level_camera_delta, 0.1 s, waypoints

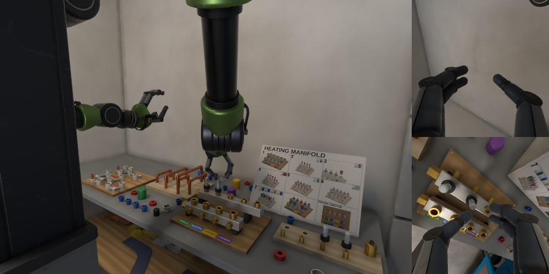R 65 307 858, 19 98 4, 97 -19 14, 29, tips 0 -23 145, 12 24 146, -12 22 146. L -169 2 836, 51 -47 73, 27 88 38, 44, tips 0 31 145, 12 -30 147, -12 -30 147. Base. Camera 481, 0 17 99, 100 0 0

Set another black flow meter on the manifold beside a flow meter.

R550500470513468492499t500497501i500501501m500503501 L500500500500500500501t500500500i500500500m500500500 B500500500
